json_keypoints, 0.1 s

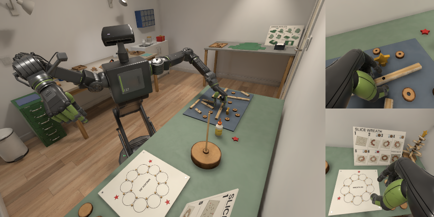R 520 -297 379, 1 43 -90, 100 -1 1, 18, tips 15 23 124, 15 70 125, 6 43 75, -10 40 66, -21 39 60. L 394 509 53, 25 -35 -90, -85 -53 -3, 19, tips 15 -23 124, 15 -71 125, 6 -44 74, -10 -41 66, -22 -39 60. Base. Camera 1044 -236 671, -76 35 -55, 47 88 -9
{"right": {"points": [517.9, -348.5, 487.4, 500.5, -297.1, 378.6, 538.7, -297.3, 379.1], "thumb": [14.9, 23.5, 124.1], "index": [15.3, 69.9, 125.3], "middle": [6.2, 43.5, 74.7], "ring": [-9.7, 40.1, 66.0], "little": [-21.2, 39.3, 59.6]}, "left": {"points": [364.2, 551.6, 161.6, 377.5, 499.3, 52.7, 410.3, 519.6, 53.8], "thumb": [15.1, -23.5, 124.0], "index": [15.0, -70.6, 125.5], "middle": [6.4, -43.5, 74.5], "ring": [-9.7, -40.6, 66.1], "little": [-21.5, -39.4, 59.7]}, "base": [0.0, 0.0, 0.000]}

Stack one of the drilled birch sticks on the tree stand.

{"right": {"points": [518.2, -348.6, 487.2, 501.0, -297.2, 378.4, 538.8, -297.4, 378.9], "thumb": [14.8, 23.7, 124.4], "index": [15.1, 70.1, 125.3], "little": [-21.0, 39.3, 59.7]}, "left": {"points": [365.2, 552.0, 158.4, 379.2, 500.0, 49.6, 411.3, 520.2, 50.6], "thumb": [15.3, -23.5, 124.0], "index": [15.6, -70.2, 125.1], "middle": [6.3, -43.5, 74.6], "ring": [-9.7, -40.7, 66.5], "little": [-20.5, -39.4, 59.3]}, "base": [-0.1, 0.2, 0.000]}
